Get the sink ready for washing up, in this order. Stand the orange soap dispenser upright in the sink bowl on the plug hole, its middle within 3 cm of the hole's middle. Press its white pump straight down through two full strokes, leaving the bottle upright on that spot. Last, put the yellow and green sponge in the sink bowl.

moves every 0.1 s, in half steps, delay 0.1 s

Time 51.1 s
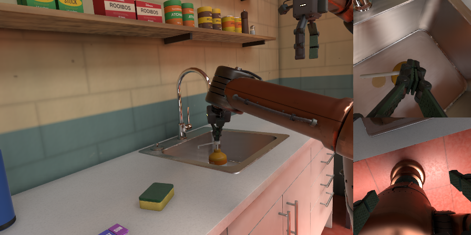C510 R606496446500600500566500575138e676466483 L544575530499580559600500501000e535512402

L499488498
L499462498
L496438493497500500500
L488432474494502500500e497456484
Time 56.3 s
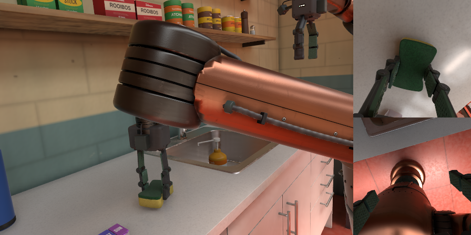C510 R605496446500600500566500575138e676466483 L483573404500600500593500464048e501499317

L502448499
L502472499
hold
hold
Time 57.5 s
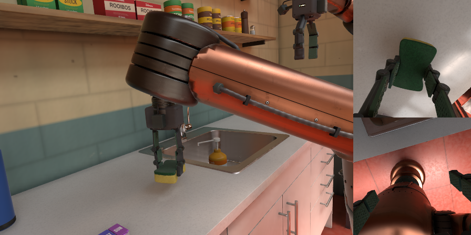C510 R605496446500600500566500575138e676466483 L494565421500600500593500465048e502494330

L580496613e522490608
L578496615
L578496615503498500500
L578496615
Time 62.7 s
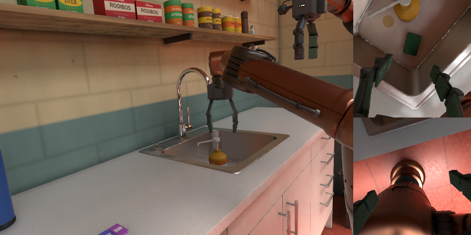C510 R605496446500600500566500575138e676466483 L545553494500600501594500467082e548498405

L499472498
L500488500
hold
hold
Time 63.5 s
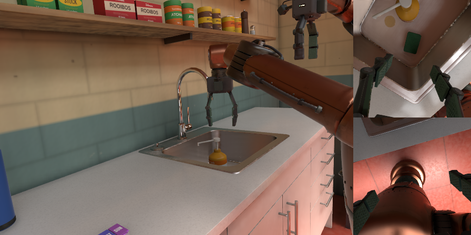C510 R605496446500600500566500575138e676466483 L545550494500600501594500467082e551497405

hold
hold
hold
hold
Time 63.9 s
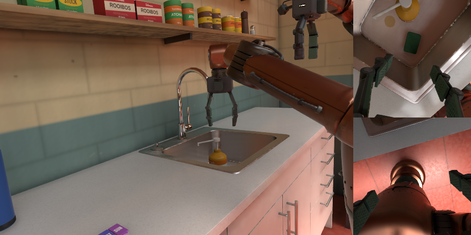C510 R605496446500600500566500575138e676466483 L545550494500600501594500467082e551497405

hold
hold
hold
hold
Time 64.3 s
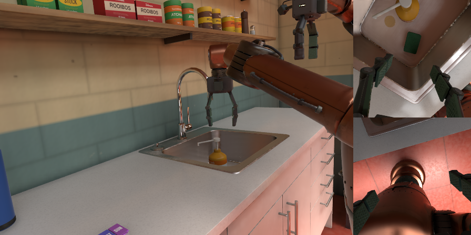C510 R605496446500600500566500575138e676466483 L545550494500600501594500467082e551497405

hold
hold
hold
hold
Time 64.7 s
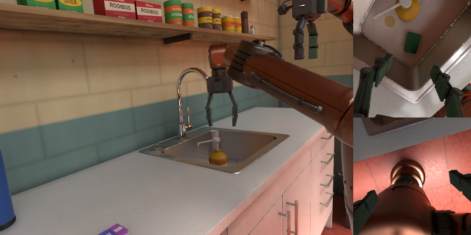C510 R605496446500600500566500575138e676466483 L545550494500600501594500467082e551497405

done
